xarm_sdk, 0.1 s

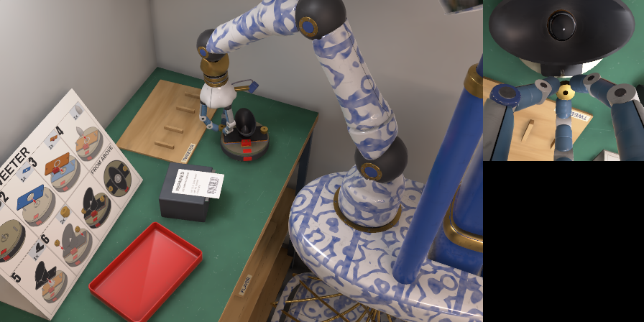R 478 -94 899, -9 1 -100, 1 100 1, 14, tips 0 -13 146, 14 8 147, -13 8 146. Base. Camera 27 888 1946, 25 -63 -74, -92 -39 1
arm.set_servo_cartesian([478.4, -94.2, 898.6, 179.6, -5.0, 179.3])
arm.set_gripper_position(81)
arm.move_thumb(0.0, -12.9, 146.2)
arm.move_index(14.0, 8.0, 146.7)
arm.move_middle(-13.1, 7.8, 146.1)
base.move(0.0, 0.0, 0.0)

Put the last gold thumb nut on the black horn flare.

arm.set_servo_cartesian([475.5, -97.6, 896.4, 179.7, -5.0, 179.2])
arm.set_gripper_position(1)
arm.move_thumb(0.0, -3.5, 141.6)
arm.move_index(-0.3, -0.5, 138.7)
arm.move_middle(-0.5, 1.4, 139.3)
base.move(0.0, 0.1, 0.0)
